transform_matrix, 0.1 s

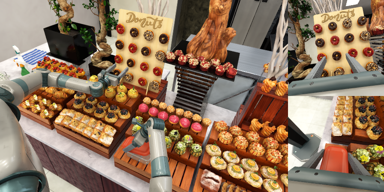R 548 47 207, -23 47 -85, 89 45 1, 97. L 741 437 440, 90 44 4, 44 -90 0, 82. Camera 186 -477 1079, 50 59 -64, 79 -62 5
right matrix: -0.384 0.894 -0.229 0.548 0.762 0.448 0.468 0.047 0.521 0.005 -0.853 0.207; gripper: 0.097
left matrix: -0.031 0.441 0.897 0.741 -0.020 -0.897 0.441 0.437 0.999 -0.005 0.037 0.440; gripper: 0.082

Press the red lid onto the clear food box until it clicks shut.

right matrix: -0.383 0.894 -0.232 0.551 0.755 0.448 0.479 0.041 0.532 0.008 -0.847 0.197; gripper: 0.084
left matrix: -0.032 0.441 0.897 0.741 -0.022 -0.897 0.441 0.436 0.999 -0.005 0.038 0.440
